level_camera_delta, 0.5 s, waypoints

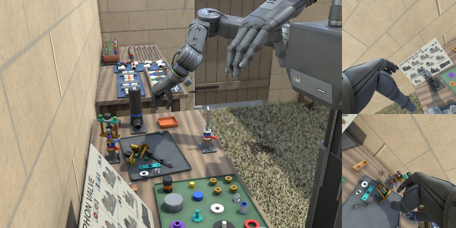R -44 426 1025, 0 99 17, -100 0 -2, 15, tips 13 20 104, 13 59 105, 5 37 63, -8 34 55, -18 33 50. L 142 141 514, 0 100 0, 96 -1 29, 81, tips 13 10 103, 18 -89 104, 3 -90 105, -11 -90 102, -24 -88 86. Base. Camera 1522, -1 40 91, 100 3 0

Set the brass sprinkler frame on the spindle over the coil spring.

R502499505499500500501t500499500i500500500m500501500r500500499l500500499 L503497507499500500500 B514517500
